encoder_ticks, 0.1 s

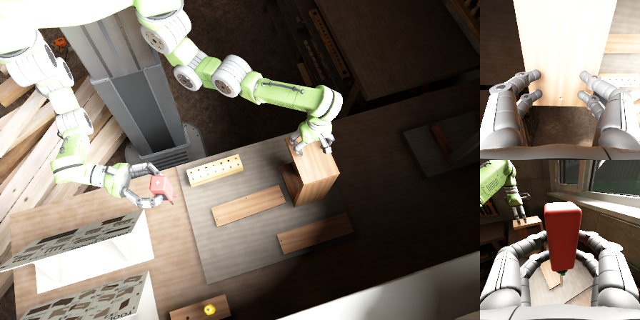R joints -6 -24 70 85 85 -87 75, 523 56 1230, 45 88 -17, 89 -46 0, 35, tips 18 -23 145, 18 28 146, -18 28 146, -18 -23 144. L joints 40 27 79 10 66 -155 117, 482 529 1119, 1 1 -100, 1 -100 -1, 60, tips 19 38 146, 18 -38 146, -18 -38 146, -18 39 146. Torso joints 751. Base. Camera 901 188 2208, -37 10 -92, 30 95 -2
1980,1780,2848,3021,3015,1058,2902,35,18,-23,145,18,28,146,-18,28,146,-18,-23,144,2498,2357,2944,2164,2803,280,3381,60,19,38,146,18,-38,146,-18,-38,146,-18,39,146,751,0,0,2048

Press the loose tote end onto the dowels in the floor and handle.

1976,1785,2847,3015,3010,1060,2903,20,19,15,124,16,-26,113,-20,-26,114,-20,26,110,2502,2349,2904,2195,2784,304,3357,60,19,38,146,18,-38,147,-18,-39,147,-18,38,146,750,0,0,2048
